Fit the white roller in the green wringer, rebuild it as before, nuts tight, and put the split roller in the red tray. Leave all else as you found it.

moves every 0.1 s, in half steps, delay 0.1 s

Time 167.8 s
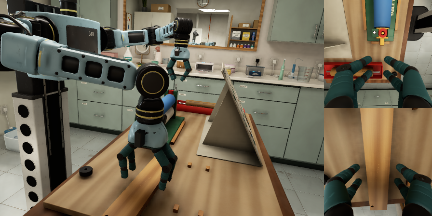C515 R495572361500600500593500463078t519453631i519547631m481547631r481453631e420502360 L523532499500600500404500529026t518521631i519479631m481479631r481521631e491487568

R498514501
hold
Rt500506500i500494500m500495500r500506500
Rt500512500i500488500m500489500r500513500
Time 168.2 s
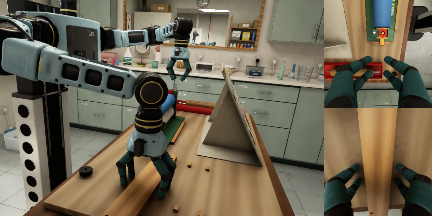C515 R495575361500600500593500463078t519453631i519547631m481547631r481453631e420503360 L522532499500600500404500529026t518521631i519479631m481479631r481521631e491487568

Rm500489500
Rt500512500i500488500m500489500r500512500
Rt500511500i500489500m500488500r500505500
Rt500505500i500500499m500495500r500499500
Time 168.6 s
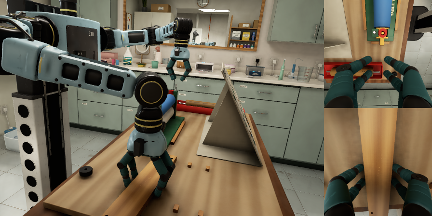C515 R495574361500600500593500463057t519463631i519537631m481538631r481465631e420503360 L522532499500600500404500529026t518521631i519479631m481479631r481521631e491487568

Rt500505499i500491499m500492499r500509499
Rt500518496i500473493m500473493r500529493
Rt500529490i500456483m500457483r500544482
Rt500531489i500453479m500453479r500547478
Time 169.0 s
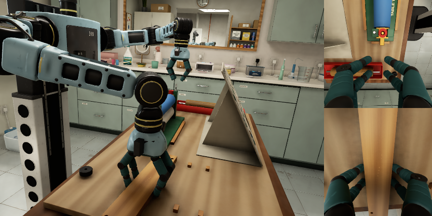C515 R495574361500600500593500463053t519466631i519535631m481535631r481466631e420503360 L523532499500600500404500529026t518521631i519479631m481479631r481521631e491487568

Rr500546479
Ri500453479
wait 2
R498482501
R498460501
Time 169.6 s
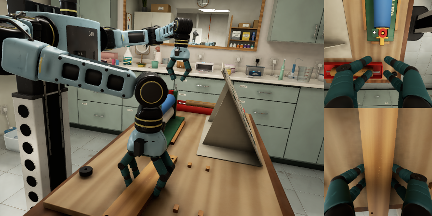C515 R495575361500600500593500463051t519468630i519535631m481535631r481467631e420503360 L523532499500600500404500529026t518521631i519479631m481479631r481521631e491487568

R499424502
R497396503e496460495
R498374501
R498362501
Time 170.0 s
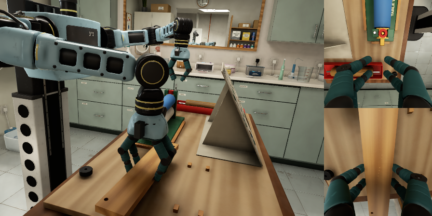C515 R495560361500600500593500463051t519468630i519535631m481535631r481467631e418498359 L522532499500600501404500529026t518521631i519479631m481479631r481521631e491487568

R499358502
R499360511
R500370534
R505386563500498500500
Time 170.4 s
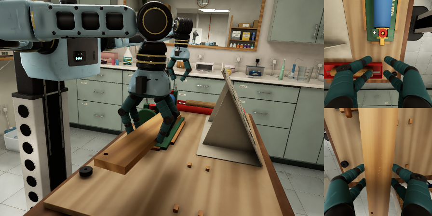C515 R496540362500600500593500463051t519468630i519535631m481535631r481467631e418492359 L523532499500600501404500529026t518521631i519479631m481479631r481521631e491487568

R509420598
R512454622500496500500
R512482634
R514494640500496500500
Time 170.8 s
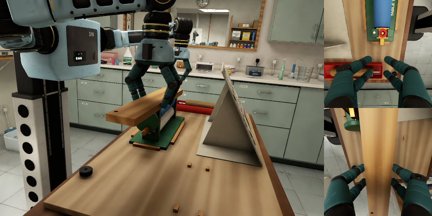C515 R497527377501600499593499464051t519468630i519535631m481535631r481467631e422488361 L522532499500600501404500529026t518521631i519479631m481479631r481521631e491487568

R512498643502496499500e556488531
R512498643502494499500e562486538
R512498643e566486545
R512500643502496501500e568490550
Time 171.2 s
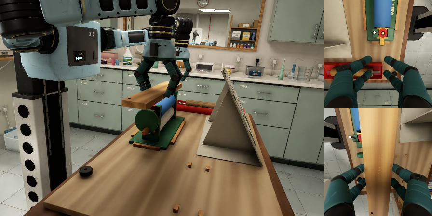C515 R500527401500600499594499467051t519468630i519535631m481535631r481467631e431486365 L523532499500600501404500529026t518521631i519479631m481479631r481521631e491487568

R514500642502496499500
R514500642502496499500
R512500643502496499500
R512500641500496500500
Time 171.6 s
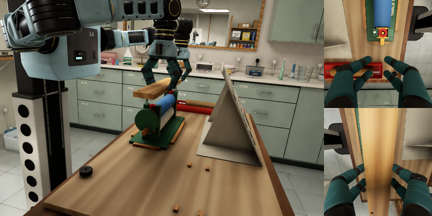C515 R502527424500600499595500469051t519468630i519535631m481535631r481467631e442484374 L523532499500600500404500529026t518521631i519479631m481479631r481521631e491487568

R512500636502496499500
R511502626502496499500
R507512598502496499500
R503522564
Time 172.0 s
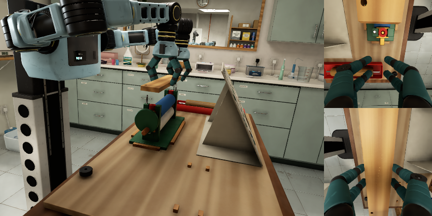C515 R505528446500600499596500471051t519468630i519535631m481535631r481467631e453483388 L523532500500600500404500529026t518521631i519479631m481479631r481521631e491487568

R501522531
hold
hold
hold
